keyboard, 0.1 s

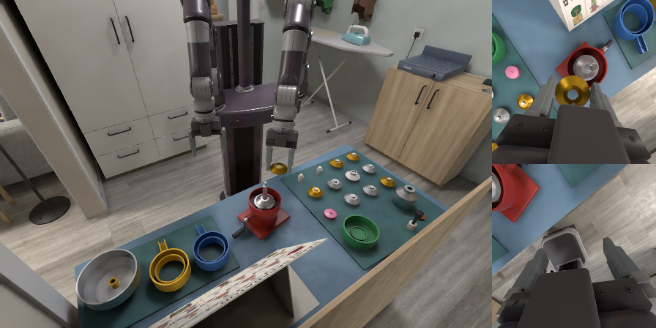R -138 529 706, 1 99 -14, -100 0 -8, 94. L 99 525 607, -8 91 -40, -98 1 22, 57. Base. Camera 740, -1 64 77, 100 1 0

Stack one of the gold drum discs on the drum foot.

L> a12 f4 s11 e1 x4
